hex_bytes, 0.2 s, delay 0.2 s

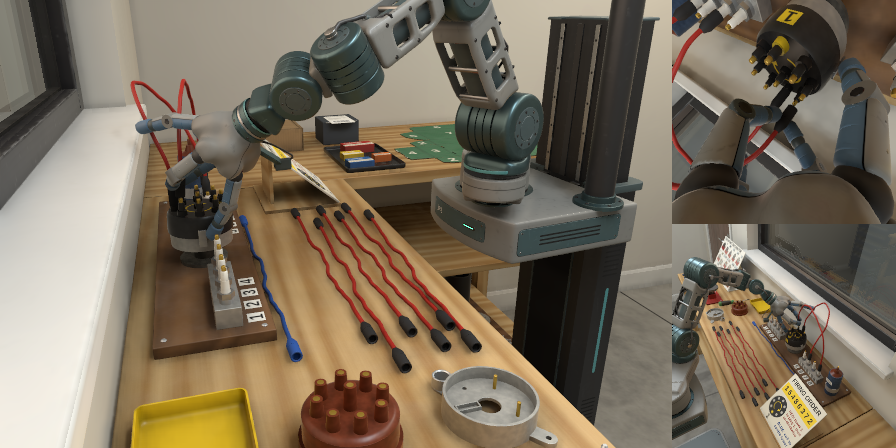R -249 254 862, -75 58 31, -40 -2 -92, 10, tips 0 -17 156, 97 0 156, 0 11 156, -98 0 155. Base. Camera 1283, -1 36 93, 100 2 0

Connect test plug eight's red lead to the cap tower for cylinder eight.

82E809821800800800FFF800800800800800800800800800800800800800800800
